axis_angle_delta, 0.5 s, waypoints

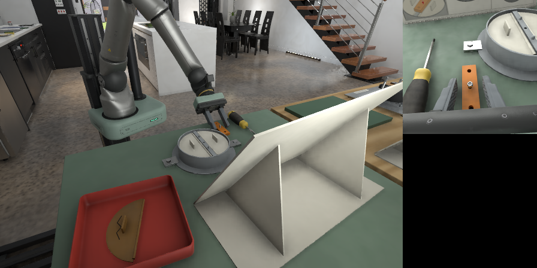R 539 155 16, 79 -23 -57, -28 -96 0, 41. Base. Camera 981 -338 388, -63 57 -52, 68 74 -1

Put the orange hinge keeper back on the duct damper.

position: 0.0 0.0 0.1; rotation: 0.84 -0.30 0.44 0.1; gripper: 0.3
